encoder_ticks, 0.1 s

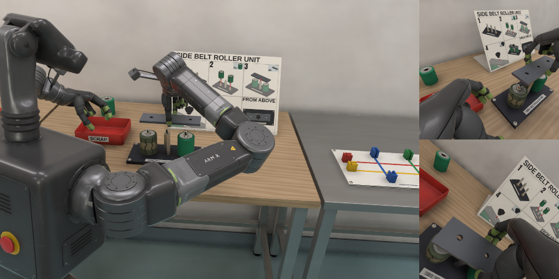R joints 99 29 -66 104 67 -90 48, 525 -47 148, 0 0 -100, 92 38 0, 51, tips 15 14 124, 23 80 125, 7 80 125, -10 40 59, -21 40 54. L joints 132 73 -109 140 75 -48 93, 409 141 138, 4 -62 -78, -100 -6 0, 67, tips 14 -6 124, 24 -88 125, 7 -88 125, -10 -41 66, -21 -39 59. Torso joints 191. Base. Camera -345 -558 643, 80 34 -49, 42 -91 5
3173,2379,1296,3236,2810,1029,2595,51,15,14,124,23,80,125,7,80,125,-10,40,59,-21,40,54,3552,2881,805,3638,2902,1499,3112,67,14,-6,124,24,-88,125,7,-88,125,-10,-41,66,-21,-39,59,191,0,0,2048

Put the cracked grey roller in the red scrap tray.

3172,2437,1321,3201,2841,1045,2507,37,16,29,122,23,72,124,6,72,123,-10,41,58,-21,41,52,3547,2775,794,3583,2863,1520,3186,67,15,-6,124,24,-88,125,7,-88,125,-10,-40,66,-21,-39,59,190,0,0,2048
